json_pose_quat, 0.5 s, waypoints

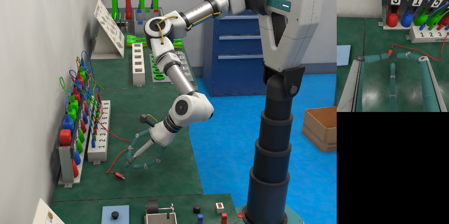R 607 -13 60, 52 -39 -76, -77 -60 -22, 28, tips 0 -21 199, 18 10 200, -17 10 200. Base. Camera 1041 1111 863, -41 -79 -45, -89 46 0
{"arm": {"position": [0.607, -0.013, 0.060], "rotation": [0.053, 0.825, -0.445, 0.345], "gripper": 0.028, "thumb": [0.000, -0.021, 0.199], "index": [0.018, 0.010, 0.200], "middle": [-0.017, 0.010, 0.200]}, "base": [0.000, 0.000, 0.000]}

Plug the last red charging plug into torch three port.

{"arm": {"position": [0.639, -0.028, 0.066], "rotation": [0.058, 0.936, -0.330, 0.106], "thumb": [0.000, -0.021, 0.200], "middle": [-0.018, 0.010, 0.200]}}
